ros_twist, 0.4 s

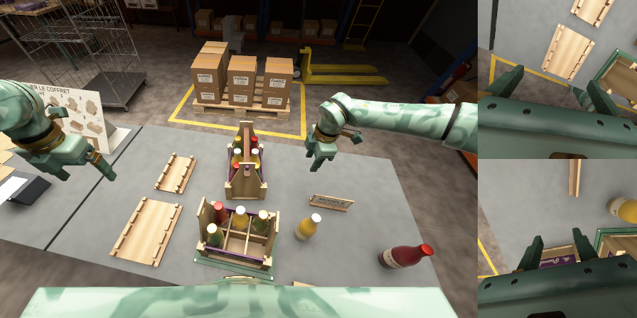R 490 -251 197, 0 0 -100, -100 1 0, 52. L 359 380 310, 0 0 -100, 0 -100 0, 110. Base. Head 0 52. Camera 109 -1 694, 62 0 -78, 0 -100 0

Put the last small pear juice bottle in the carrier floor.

right_twist: {linear: {x: 0.001, y: -0.001, z: -0.001}, angular: {x: 0.00, y: 0.00, z: 0.00}}
right_gripper: {position: 0.052}
left_twist: {linear: {x: 0.000, y: 0.000, z: 0.000}, angular: {x: 0.00, y: 0.00, z: 0.00}}
left_gripper: {position: 0.110}
cmd_vel: {linear: {x: -0.101, y: 0.078}, angular: {z: -0.143}}
head: {pan: 0.00, tilt: 0.00}
